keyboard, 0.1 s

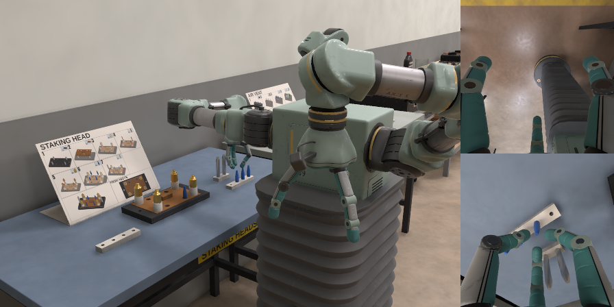R 14 607 1805, 0 100 0, -97 0 24, 26, tips 0 -21 147, 19 10 146, -18 10 146. L 149 332 721, 0 100 0, -99 0 14, 142, tips 0 82 147, 71 -41 147, -71 -41 147. Base. Camera 698, -1 30 95, 100 2 0

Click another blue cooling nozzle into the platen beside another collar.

R> d1 f11
